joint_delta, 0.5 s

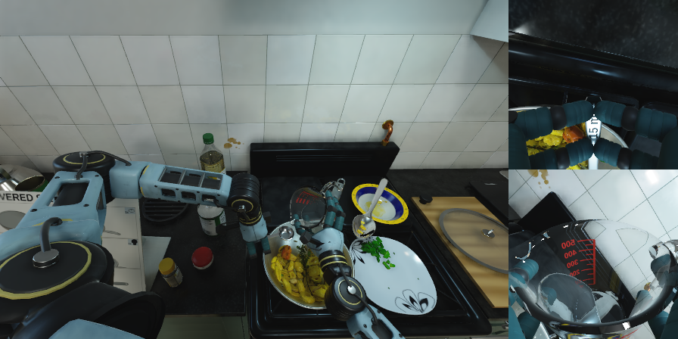R joints 28 18 -68 97 -56 -30 125, 526 104 192, 81 58 0, 35 -49 80, 107, tips 18 -60 130, 19 63 130, -19 54 132, -19 -52 132. L joints 63 67 -84 125 -113 73 106, 395 211 109, 12 -10 -99, 70 71 1, 0, tips 19 8 107, 19 -7 107, -19 -7 107, -19 8 107. Torso joints 859. Base. Head 33 41. Camera 126 48 662, 63 41 -66, 54 -84 0

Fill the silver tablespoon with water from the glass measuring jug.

R491496501488452506513485t500531502i500453501m500458498r500538498 L500501500501499500501500t500499499i500501499m500501499r500499499 B500500500 E500500
